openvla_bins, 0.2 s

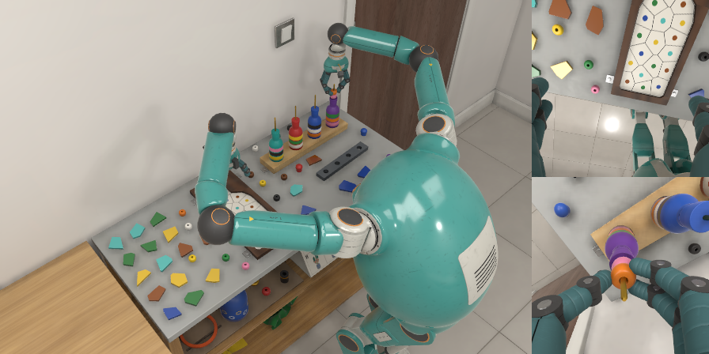R 255 -325 2044, 4 70 71, -98 16 -10, 13, tips 0 -15 145, 12 16 146, -12 14 146. L -106 28 1633, 4 70 71, 65 -56 51, 126, tips 0 75 145, 12 -74 147, -12 -74 147. Base. Camera 1434, -4 -70 -71

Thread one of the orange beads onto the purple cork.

128 128 128 128 128 128 33 128 124 128 128 131 128 128 131 128 128 128 128 128 128 128 255 128 128 128 128 128 128 128 128 128 128 128 128
